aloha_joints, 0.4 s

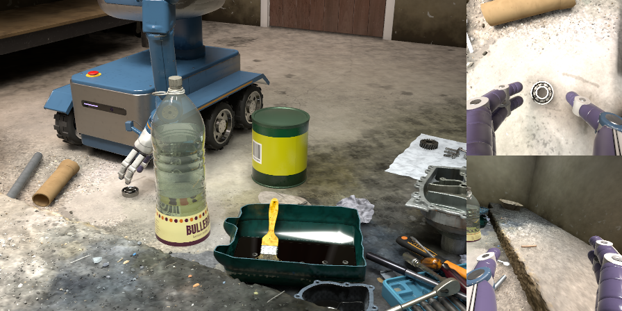R joints 130 59 97 64 -58 -82, 577 -319 405, 64 76 -10, 74 -59 32, 126, tips 0 -75 146, 12 74 147, -12 74 147. L joints 94 18 105 113 -31 -125, 397 197 65, 17 -47 -87, -98 -18 -10, 63, tips 0 41 145, 12 -39 146, -12 -39 147. Torso joints 137. Camera 1499 1211 748, -78 -48 -40, -52 85 -1
[1.647, 0.306, 1.835, 1.974, -0.548, -2.176, 0.50, 0.000, 0.041, 0.145, 0.012, -0.039, 0.146, -0.012, -0.039, 0.147, 2.272, 1.036, 1.685, 1.116, -1.015, -1.438, 1.00, 0.000, -0.075, 0.146, 0.012, 0.074, 0.147, -0.012, 0.074, 0.147, 0.137]

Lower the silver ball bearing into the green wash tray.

[1.544, 0.242, 1.707, 1.956, -0.581, -2.088, 0.50, 0.000, 0.041, 0.145, 0.012, -0.039, 0.146, -0.012, -0.039, 0.147, 2.271, 1.036, 1.685, 1.116, -1.015, -1.438, 1.00, 0.000, -0.075, 0.146, 0.012, 0.074, 0.147, -0.012, 0.074, 0.147, 0.137]
